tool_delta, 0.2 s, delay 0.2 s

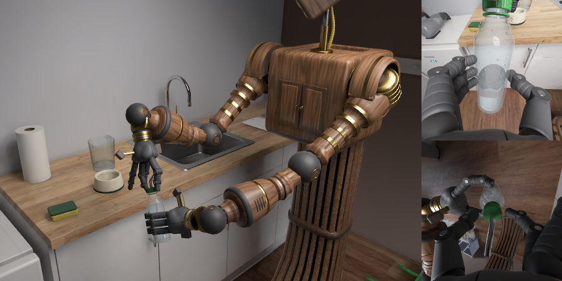R -177 574 1043, 21 89 -41, -60 45 66, 45, tips 0 -32 145, 23 103 129, 0 31 146, -23 100 131. L -153 666 999, -72 39 58, 67 17 72, 49, tips 0 34 144, 23 -33 146, 0 -33 146, -23 -32 147. Camera 1697, 1 37 93, 100 -2 0

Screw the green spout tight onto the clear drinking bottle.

R499501499500500500501t500500500i500500500m500500500r500503497 L501501501500500500485t500478494i500513497m500513497r500514497
